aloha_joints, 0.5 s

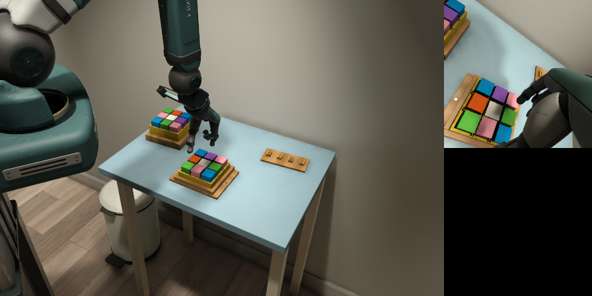R joints -19 48 128 -20 0, 433 147 137, -21 -8 -97, 92 33 -23, 47, tips 15 4 125, 15 89 126, 6 44 74. Torso joints 816. Base. Camera 103 -634 743, 36 72 -59, 90 -44 2
[-0.338, 0.843, 2.238, -0.356, -0.003, 0.49, 0.015, 0.004, 0.125, 0.015, 0.089, 0.126, 0.006, 0.044, 0.074, 0.816, 0.000, 0.000, 0.000]

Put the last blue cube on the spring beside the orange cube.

[-0.324, 0.835, 2.238, -0.333, -0.001, 0.49, 0.015, 0.004, 0.125, 0.015, 0.089, 0.126, 0.006, 0.044, 0.074, 0.816, 0.000, 0.000, 0.000]
